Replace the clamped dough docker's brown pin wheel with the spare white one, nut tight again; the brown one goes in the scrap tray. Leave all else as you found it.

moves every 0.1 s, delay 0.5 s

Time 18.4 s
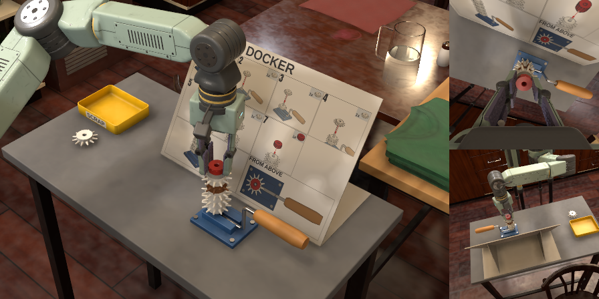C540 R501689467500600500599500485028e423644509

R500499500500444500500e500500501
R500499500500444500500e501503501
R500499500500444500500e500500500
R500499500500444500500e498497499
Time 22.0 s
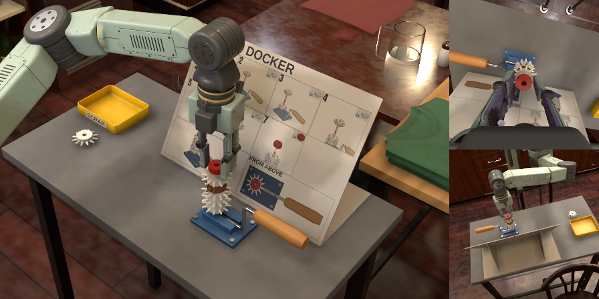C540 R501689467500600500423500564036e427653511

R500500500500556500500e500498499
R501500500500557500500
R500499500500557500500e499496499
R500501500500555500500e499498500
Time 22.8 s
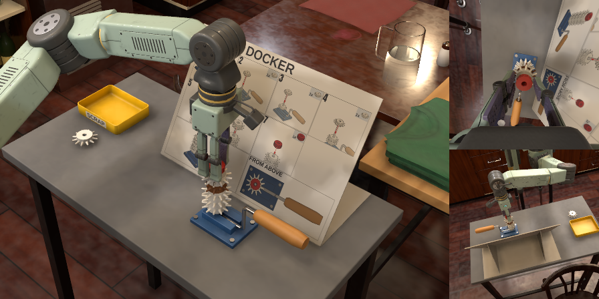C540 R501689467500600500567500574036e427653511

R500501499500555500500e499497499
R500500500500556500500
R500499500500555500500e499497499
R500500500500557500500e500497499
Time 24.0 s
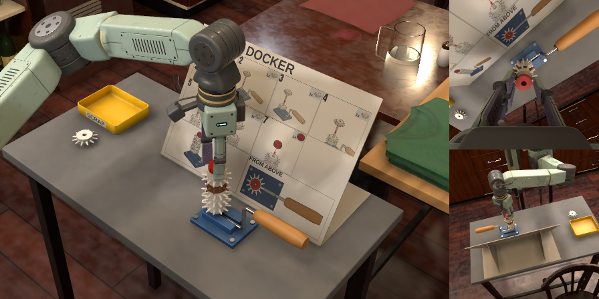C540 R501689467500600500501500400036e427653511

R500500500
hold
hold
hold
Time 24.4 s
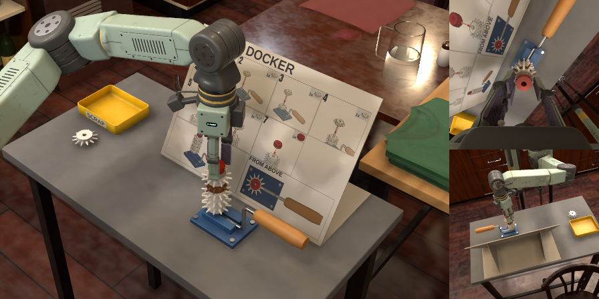C540 R501689467500600500480500402036e427653511

R500500500500478500497
R500500500500455500500
R500499500500445500500
R500499500500444500500
R500499500500444500500
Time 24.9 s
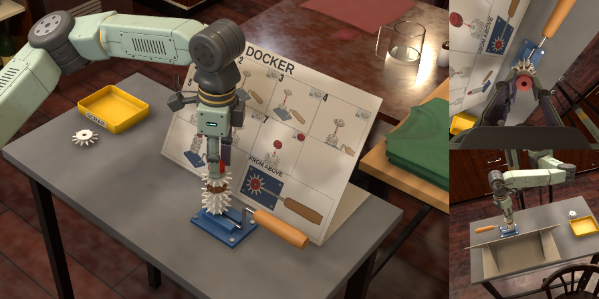C540 R501689467500600500480500402028e427654511

R500499500500445500500
R500499500500444500500e498493498
R500499500500444500500
R500499500500444500500e500501500
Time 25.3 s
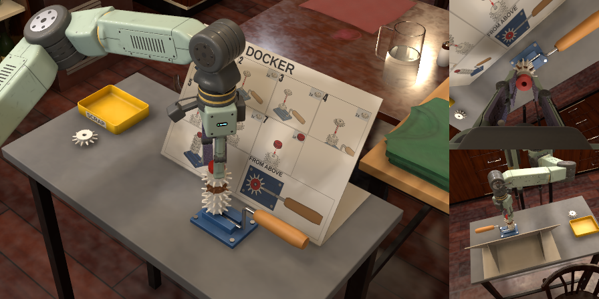C540 R501689467500600500540500408028e425648510

R500499500500445500500
R500499500500445500500e501503501
R500499500500445500500e500500501
R500499499500444500500e500501501
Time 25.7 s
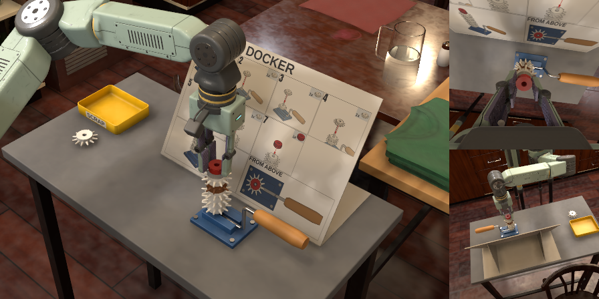C540 R501689467500600500594500465028e423644509

R500499499500443500500e499499500
R500499499500444500500e500502501
R500499500500444500500e500500500
R500499500500444500500e500502501
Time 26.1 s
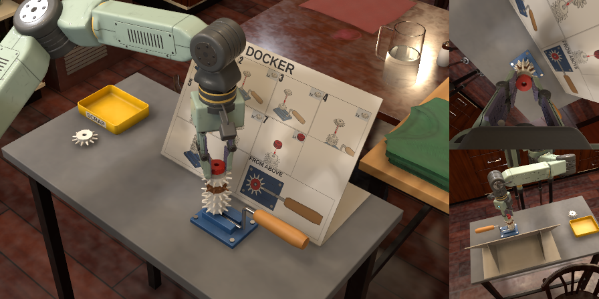C540 R501689467500600500591500542028e423644509

R500499500500444500500e500501500
R500499500500444500500e498497499
R500499500500443500500e499499500
R500499500500444500500e499499500
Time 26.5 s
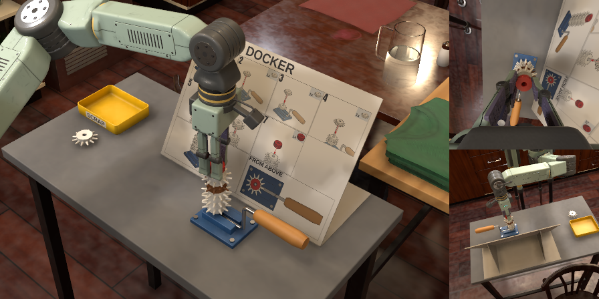C540 R501689467500600500532500595028e423644509

R500499500500443500500e501502501
R500499500501444500500e500500500
R500499500501445500500e501502500
R500498501500444500500
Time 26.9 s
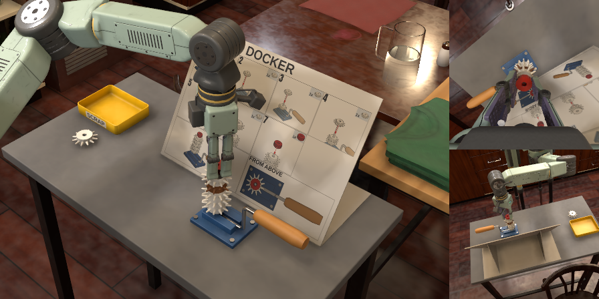C540 R501689467500600500463500593028e423644509

R500498501500443500500e498496499
R500498501500444500500e499498500
R499498501500448500500
R499498500501466500500
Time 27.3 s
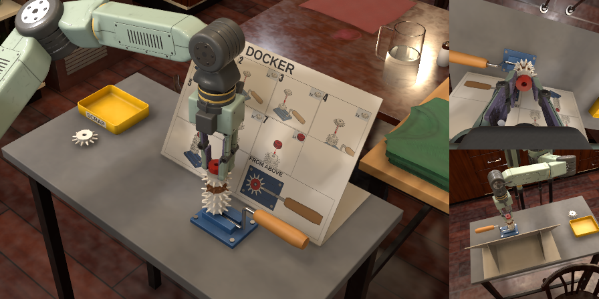C540 R501689466500600500404500529028e423644509

R499498500501486500500
hold
hold
R500500500500500500500
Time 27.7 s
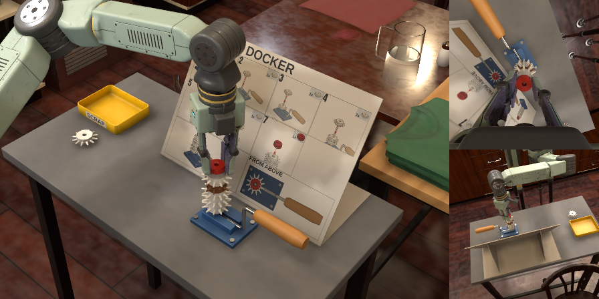C540 R501689466500600500413500451028e423642509

hold
hold
hold
R499500500500500500508
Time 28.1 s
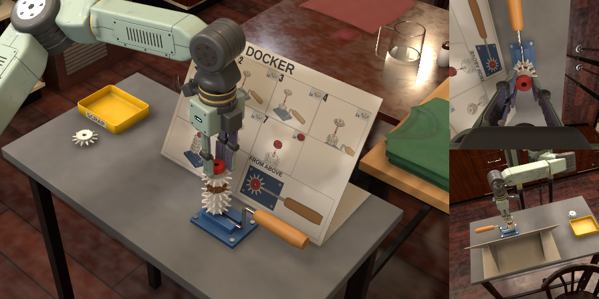C540 R501689466500600500425500433028e422641508

hold
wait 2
R500500500500502500500
R500499500500519500500
R500499501500540500500
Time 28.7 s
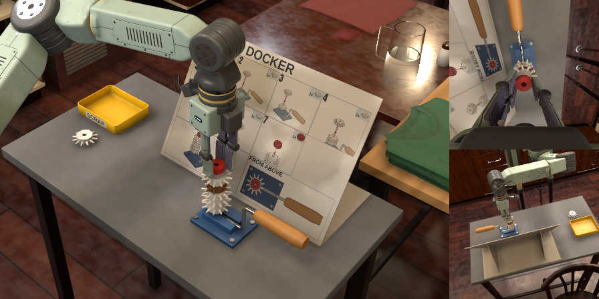C540 R501689466500600500425500434035e422641508

R500499501500552500500
R500500500500555500500
R500500500500556500500e508519505
R500501500500556500500
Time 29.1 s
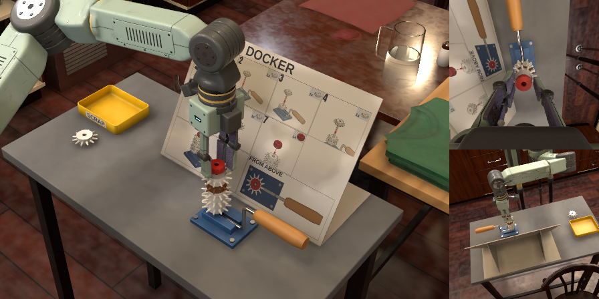C540 R501689466500600500419500441036e422642508

R500501500500556500500
R499500500501555500500e503505500
R500500500500555500500e500501500
R500500500500555500500
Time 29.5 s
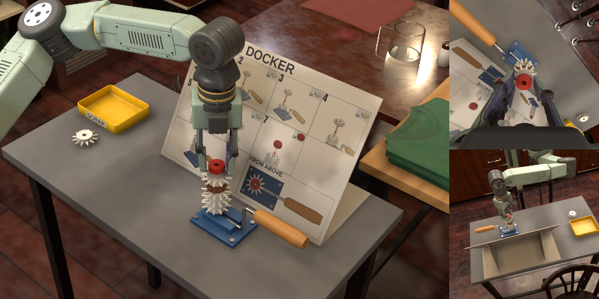C540 R501688467500600500401500515036e425649511

R500500500500555500500e500500500
R500500500500556500500
R500500500500555500500e499496499
R501501500500557500500e499497499
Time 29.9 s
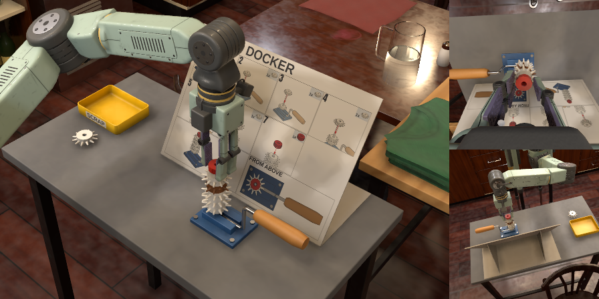C540 R501689467500600500442500582036e426652511

R500500500500557500500
R500500500500556500500e500500500
R500500500500555500500
R500499500500556500500e500500500
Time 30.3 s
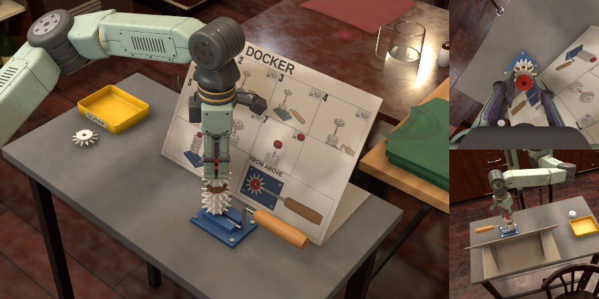C540 R501689467500600499518501598036e427653511

R500500500500556500500e499498500
R501500500500556500500
R500500499500556500500e498497500
R500501500500556500500
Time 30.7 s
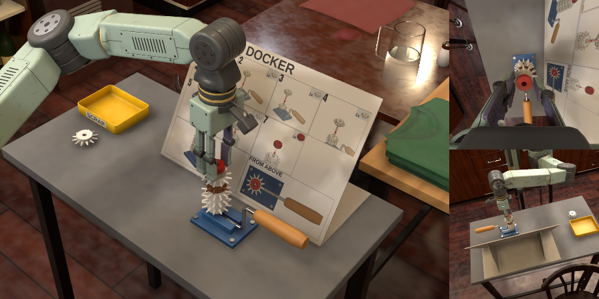C540 R501689467500600500583500555036e427653511

R500500500500556500500e499500500
R500501500500556500500e499498500
R500500500500556500500
R499499500500555500500e500499500
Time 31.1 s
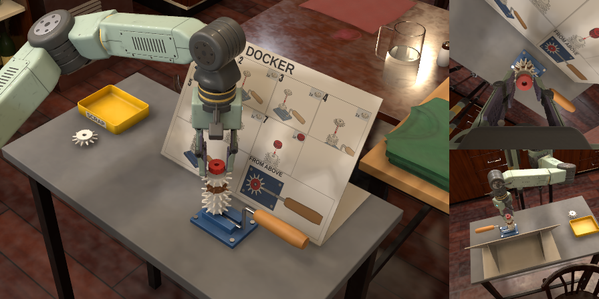C540 R501689467500600500598500478036e427653511

R500500500500556500500e500499499
R500500500500554500500
R500500500500539500500
R500501500500517500500
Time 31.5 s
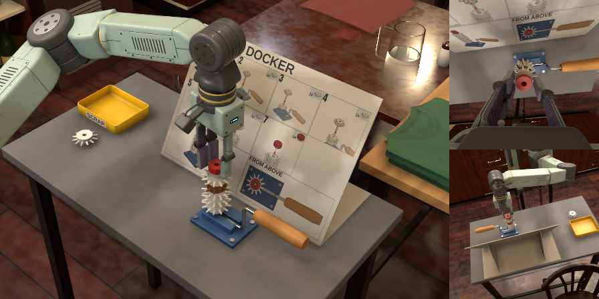C540 R501689467500600500552500415036e427653511

hold
R500500500500500500490
hold
hold
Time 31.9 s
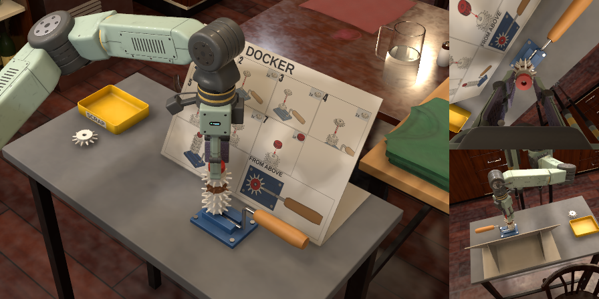C540 R501689467500600500483500401036e427655512

hold
hold
hold
R500500500500478500496
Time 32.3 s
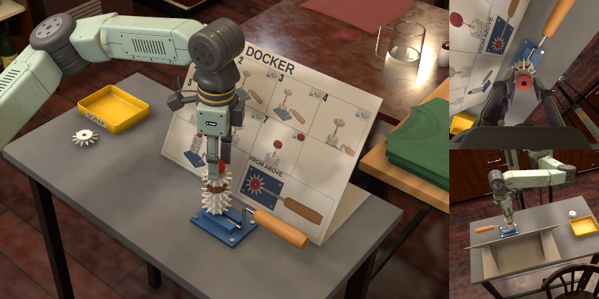C540 R501689467500600500480500402032e427655512

R500500500500455501500
R500500500500445501500
R500499500500444500500
R500499500500445500500
R500499500500444500500e492480495
